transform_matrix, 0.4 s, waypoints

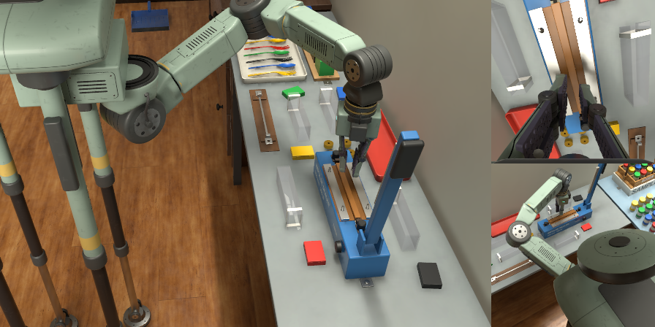R 686 -147 136, 0 1 -100, -97 24 0, 15. Base. Camera 354 -1019 921, 9 75 -66, 99 -11 1
matrix: -0.236 -0.972 -0.003 0.686 -0.972 0.236 0.005 -0.147 -0.004 0.004 -1.000 0.136; gripper: 0.015
base: 0.000 0.000 0.000

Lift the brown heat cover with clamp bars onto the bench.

matrix: -0.012 -1.000 0.003 0.684 -1.000 0.012 -0.003 -0.163 0.003 -0.003 -1.000 0.105
